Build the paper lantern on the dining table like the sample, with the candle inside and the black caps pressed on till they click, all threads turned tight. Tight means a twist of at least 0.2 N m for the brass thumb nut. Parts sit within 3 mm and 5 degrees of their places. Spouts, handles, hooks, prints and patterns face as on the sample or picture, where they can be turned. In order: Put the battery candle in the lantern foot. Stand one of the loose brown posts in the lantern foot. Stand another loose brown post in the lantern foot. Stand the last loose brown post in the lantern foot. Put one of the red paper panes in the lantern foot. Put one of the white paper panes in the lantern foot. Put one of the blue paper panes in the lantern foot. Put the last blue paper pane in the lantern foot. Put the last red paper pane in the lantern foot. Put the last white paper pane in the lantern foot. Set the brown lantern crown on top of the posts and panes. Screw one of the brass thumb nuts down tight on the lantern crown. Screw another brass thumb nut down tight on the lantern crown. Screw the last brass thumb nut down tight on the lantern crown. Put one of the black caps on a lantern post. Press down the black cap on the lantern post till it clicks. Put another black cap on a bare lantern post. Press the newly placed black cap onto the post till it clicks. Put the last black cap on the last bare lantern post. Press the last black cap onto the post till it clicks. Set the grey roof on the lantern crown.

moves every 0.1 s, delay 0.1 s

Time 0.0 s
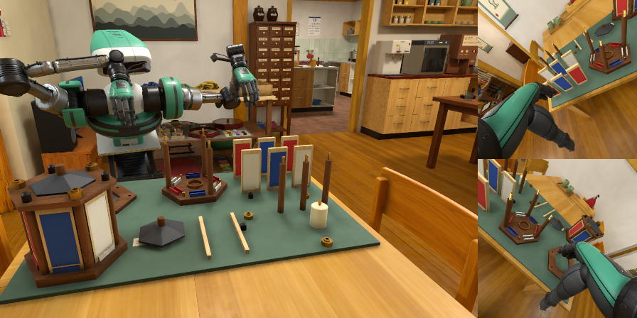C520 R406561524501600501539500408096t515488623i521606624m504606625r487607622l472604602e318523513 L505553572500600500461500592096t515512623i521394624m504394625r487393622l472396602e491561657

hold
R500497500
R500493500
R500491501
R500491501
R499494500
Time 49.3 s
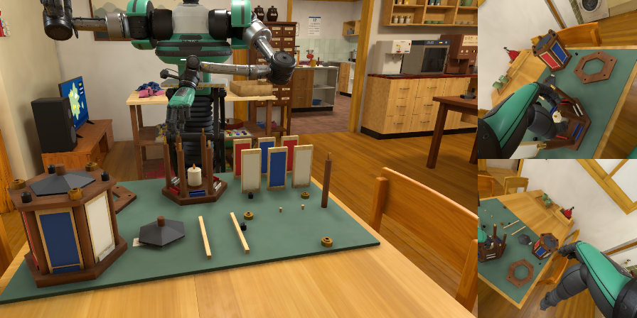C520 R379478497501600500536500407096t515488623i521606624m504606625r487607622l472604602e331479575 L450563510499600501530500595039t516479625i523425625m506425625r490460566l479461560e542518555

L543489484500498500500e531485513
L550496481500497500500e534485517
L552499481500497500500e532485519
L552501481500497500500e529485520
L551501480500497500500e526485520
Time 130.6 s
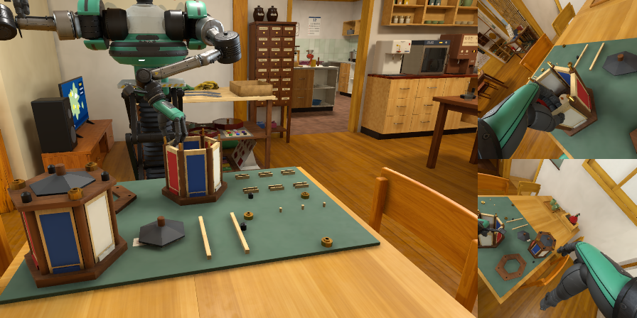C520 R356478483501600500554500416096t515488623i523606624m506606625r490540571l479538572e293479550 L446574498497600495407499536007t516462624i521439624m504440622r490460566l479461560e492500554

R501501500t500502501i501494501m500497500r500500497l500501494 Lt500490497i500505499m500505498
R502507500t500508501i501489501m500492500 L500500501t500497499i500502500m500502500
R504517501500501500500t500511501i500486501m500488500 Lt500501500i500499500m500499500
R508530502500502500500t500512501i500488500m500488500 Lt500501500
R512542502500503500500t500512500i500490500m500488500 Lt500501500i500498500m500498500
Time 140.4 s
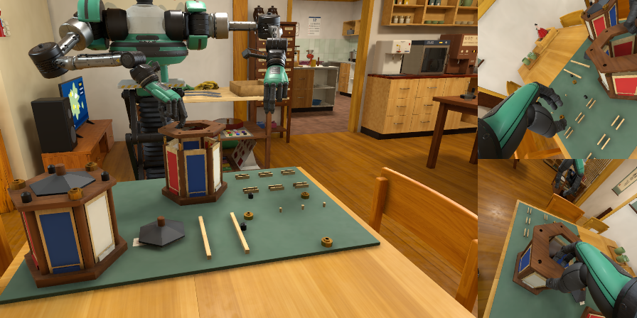C520 R447559497499600501597502475036t518523627i525574626m501573625r490541566l478539560e345510526 L526548508500600500513501599026t515474624i524433625m506432625r490460566l479461560e534479613

hold
R499500500
R499502499500499500500
R499504499501499501500
R500505499
R500505500
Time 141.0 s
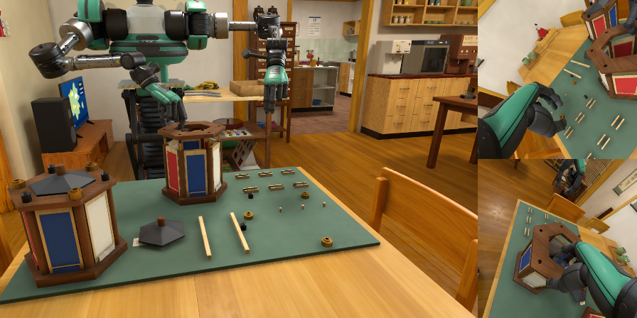C520 R447560497498600502597503475036t518523627i525574626m501573625r490541566l478539560e345510526 L526548508500600500513501599026t515474624i524433625m506432625r490460566l479461560e534479613

R500505500
R500504500500500500500
R500504500
R500505500
R500505500
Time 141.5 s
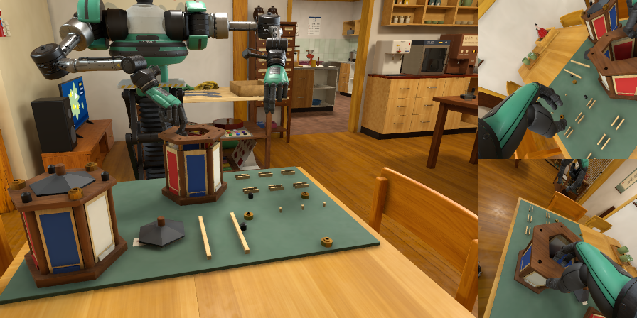C520 R447563497497600502597504475036t518523627i525574626m501573625r490541566l478539560e346511527 L526548508500600500513501599026t515474624i524433625m506432625r490460566l479461560e534479613

R500505500
R500505500
R500505501
R500505501
R500506500
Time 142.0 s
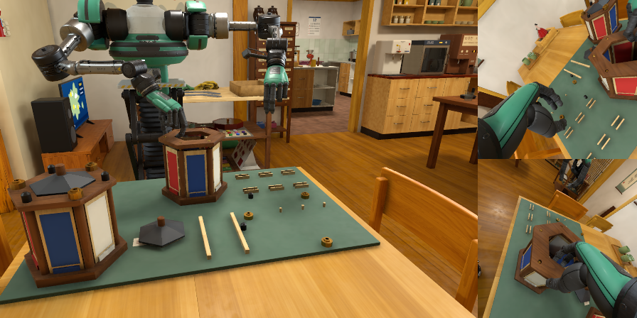C520 R447566497497600502597503475036t518523627i525574626m501573625r490541566l478539560e346512527 L526548508500600500513501599026t515474624i524433625m506432625r490460566l479461560e534479613

R500505500
R500503500
R500501500
hold
hold
Rt500517497i499492499m501492498
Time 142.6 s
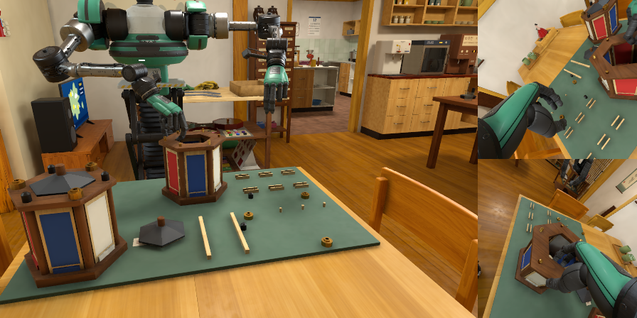C520 R447569497497600502597503475036t518522627i525575626m501573625r490541566l478539560e346513528 L526548508500600500513501599026t515474624i524433625m506432625r490460566l479461560e534479613

Rt500499500i500499500m500499500
R500499500i500501500m500501500
Rt500499500i500502500m500502500
Rt500499500i500503500m500502500
R500499500i500503500m499503500
R500493500t499493497i500507499m501508500
R500485500t498488497i499510499m503514500
R499479500t498490497m504512500
R499476501t498495499i499503500m504506500e498488495
